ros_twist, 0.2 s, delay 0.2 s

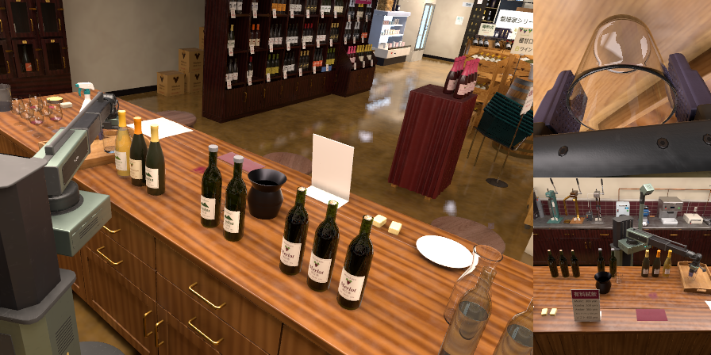R 796 218 92, 0 0 -100, 25 -97 0, 78. Base. Camera -963 -772 852, 90 10 -43, 16 -98 9

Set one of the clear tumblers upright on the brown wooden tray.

twist: {linear: {x: -0.001, y: 0.000, z: -0.006}, angular: {x: 0.00, y: 0.00, z: 0.00}}
gripper: {position: 0.074}
cmd_vel: {linear: {x: 0.000, y: 0.000}, angular: {z: 0.00}}
